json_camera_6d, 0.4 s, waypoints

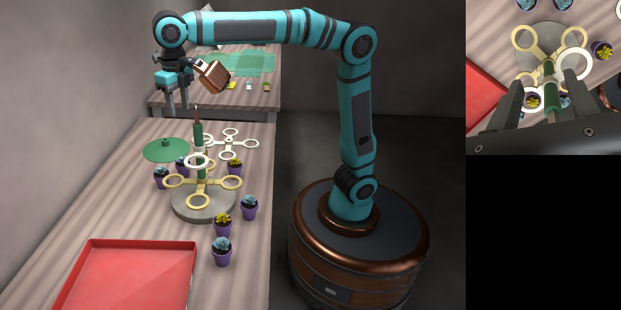R -160 -137 953, 2 83 56, 56 -47 68, 48. Base. Camera 747, -1 -83 -56
{"arm": {"position": [-0.160, -0.137, 0.953], "rotation": [-0.829, -0.301, 0.472, 0.559, -0.470, 0.682], "gripper": 0.048}, "base": [0.000, 0.000, 0.000]}

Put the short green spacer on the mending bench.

{"arm": {"position": [-0.105, -0.114, 0.924], "rotation": [-0.830, -0.295, 0.473, 0.557, -0.468, 0.686], "gripper": 0.048}, "base": [0.000, 0.000, 0.000]}
